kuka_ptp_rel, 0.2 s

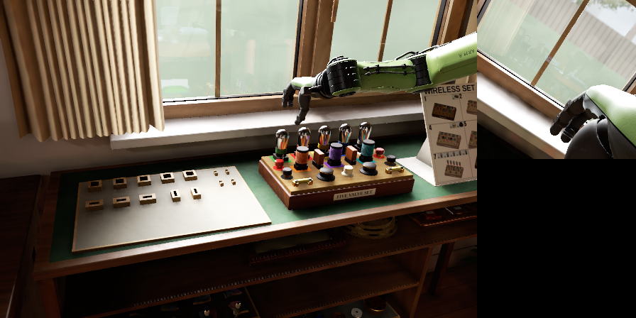R joints -4 62 113 -108 95, 390 -570 224, 6 -41 -91, 2 -91 41, 55, tips 15 12 124, 24 82 126, 6 82 125, -10 40 65. Torso joints 738. Base. Camera 870 372 569, -30 -85 -43, -95 32 3

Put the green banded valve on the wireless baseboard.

PTP_REL {A1 -1.33, A2 -0.08, A3 7.05, A4 -2.76, A5 1.19}
GRIP(59.1)
